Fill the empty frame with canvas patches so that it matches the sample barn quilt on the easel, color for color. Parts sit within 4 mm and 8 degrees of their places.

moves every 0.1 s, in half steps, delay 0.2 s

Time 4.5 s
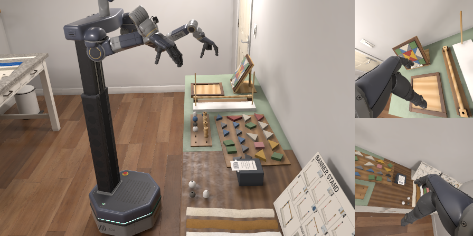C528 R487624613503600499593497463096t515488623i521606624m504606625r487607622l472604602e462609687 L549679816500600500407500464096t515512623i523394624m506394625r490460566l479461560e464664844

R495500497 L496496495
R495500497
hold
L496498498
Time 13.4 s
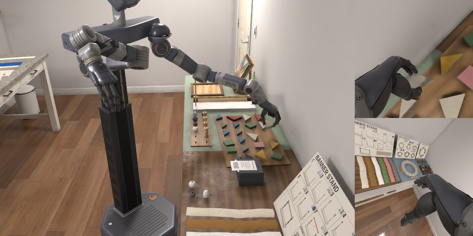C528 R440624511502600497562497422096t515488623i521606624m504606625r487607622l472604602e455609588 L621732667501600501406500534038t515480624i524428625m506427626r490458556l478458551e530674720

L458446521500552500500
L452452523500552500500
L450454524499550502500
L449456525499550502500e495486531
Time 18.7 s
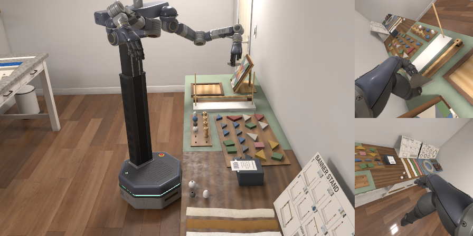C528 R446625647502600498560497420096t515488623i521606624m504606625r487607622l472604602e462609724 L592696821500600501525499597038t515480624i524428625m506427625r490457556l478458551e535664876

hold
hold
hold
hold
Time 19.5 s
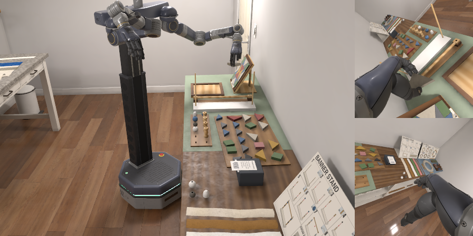C528 R446624648502600497560497420096t515488623i521606624m504606625r487607622l472604602e462609724 L591699823500600500532500595038t515480624i524428625m506427625r490457556l478458551e535665877

L459550533500548500500
L459550531500548500500e496502503
L459550531500548500500e499490511
L459550533500548500500e498488513
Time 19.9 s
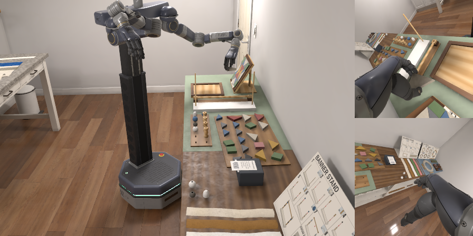C528 R446624648502600497560497420096t515488623i521606624m504606625r487607622l472604602e462609724 L583709830500600500562500579038t515480624i524428625m506427625r490457556l478458551e533667877

L459550533500548500500e501486512
L459550533500548500500e499490511
L460550534500548500500e499496506
L461550532501548498500e500492509
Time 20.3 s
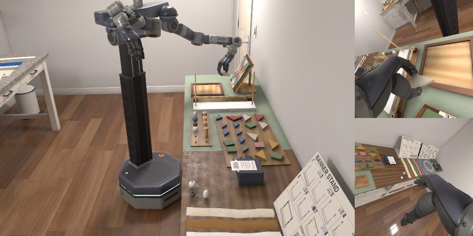C528 R446624648502600497560497420096t515488623i521606624m504606625r487607622l472604602e462609724 L574721837500600500586500550038t515480624i524428625m506427625r490457556l478458551e532665881

L463554528503548490500e491496513
L466556523505546482500e478506516
L475552514504536479500e475512514
L486544506501524480500e478512511
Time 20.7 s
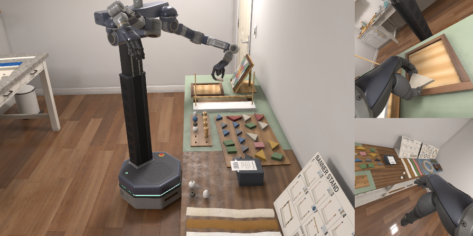C528 R446624648502600497560497420096t515488623i521606624m504606625r487607622l472604602e462609724 L567734844506600500599494515038t515480624i524428625m506427625r490457556l478458551e529665884

L495524502500512487500
hold
hold
hold
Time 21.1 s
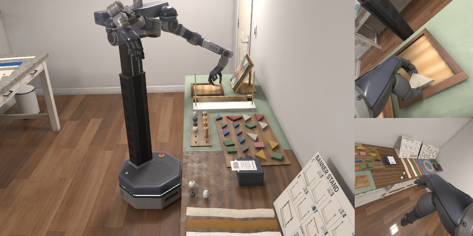C528 R446624648502600497560497420096t515488623i521606624m504606625r487607622l472604602e462609724 L565742845518598499598482500038t515480624i524428625m506427625r490457556l478458551e525666886

hold
hold
L496498503
hold
hold
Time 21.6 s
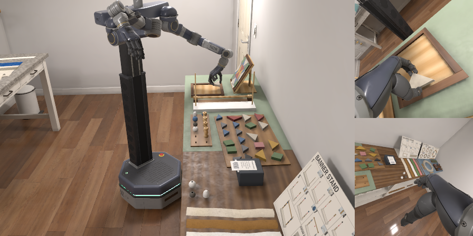C528 R446624648502600497560497420096t515488623i521606624m504606625r487607622l472604602e462609724 L565742845517598499598483500038t515480624i524428625m506427625r490457556l478458551e525666886

Li499506499
hold
L498504499
L500514500
L500524500
L498532499
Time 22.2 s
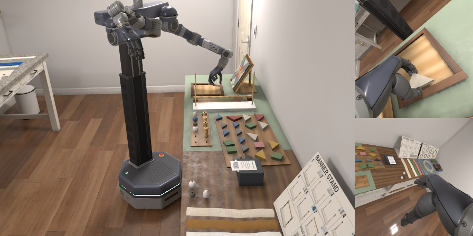C528 R446624648502600497560497420096t515488623i521606624m504606625r487607622l472604602e462609724 L565743845517598499598483500038t515480624i524428625m506427625r490457556l478458551e525667885

L497528501
L497514501
hold
hold
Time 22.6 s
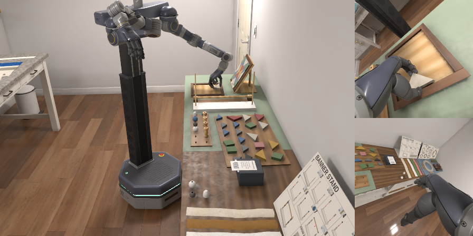C528 R446624648502600497560497420096t515488623i521606624m504606625r487607622l472604602e462609724 L565749845517598500598483500038t515480624i524428625m506427625r490457556l478458551e526669883

L497498501t500491499i499505499m500504499
Lt500497500i500502500m500501500
Lt500501500i500499500m500499500
Lt500502500i500498500m500498500
Lt500503500i500497500m500497500
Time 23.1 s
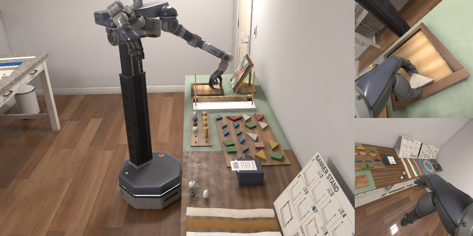C528 R446624648502600497560497420096t515488623i521606624m504606625r487607622l472604602e462609724 L565749845517598499598483500039t515481625i524428626m506427625r490457556l478458551e526669883

hold
Lt500501500i500497500r500501501l500501501
Lr500501502l500500503
Lt500499500r500502506l500501504
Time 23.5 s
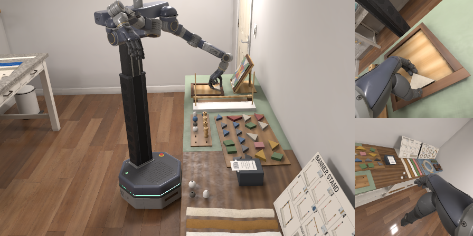C528 R446624648502600497560497420096t515488623i521606624m504606625r487607622l472604602e462609724 L565749845517598499598483500045t515484625i524425626m506424626r490457556l478458551e526669883

Li499500500r500501504l501502506
hold
Lr500500502l500500502
Ll500500502
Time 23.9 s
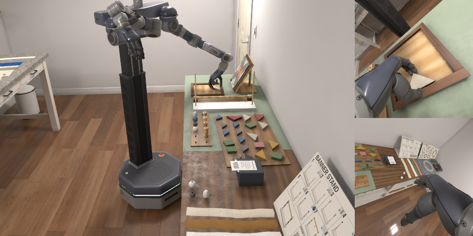C528 R446624648502600497560497420096t515488623i521606624m504606625r487607622l472604602e462609724 L565749845517598499598483500045t515483625i524423626m506423626r490459561l478460556e526669883

L497496501t500496500i500504500m500504500r500500505l501501502
L497480501t500495499i500502499m500502499r500500503
L498458499499498502500t500497500i500503500m500503500r500500503
L498428499500484509500t500497500i500502500m500502500r500500501
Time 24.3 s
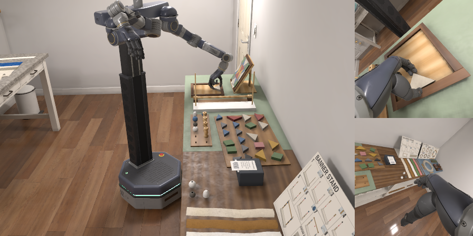C528 R446624648502600497560497420096t515488623i521606624m504606625r487607622l472604602e462609724 L565747845517598499598483500039t515480624i523426625m506426625r490460565l479461559e525669884

L500402500500470518500t500500501m500501500e517464511
L502384496496462521500t500496500m500502500e528434519
L501376489496456521500t500501500m501500500e529410526
L498376472497454514500m500499500e519418523
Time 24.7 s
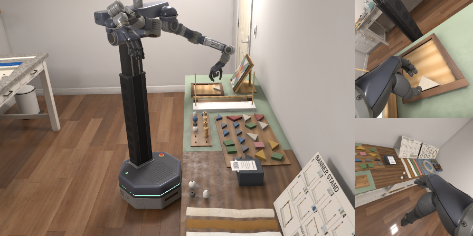C528 R446624648502600497560497420096t515488623i521606624m504606625r487607622l472604602e462609724 L566727845507600501598493519035t515478625i523428625m506428625r490460566l479461560e528660888

L497380453497454505500m500499500e503444520
L493396427497454501500e506470505
L493416404500454500500e512484495
L493434386500454500500e523490482
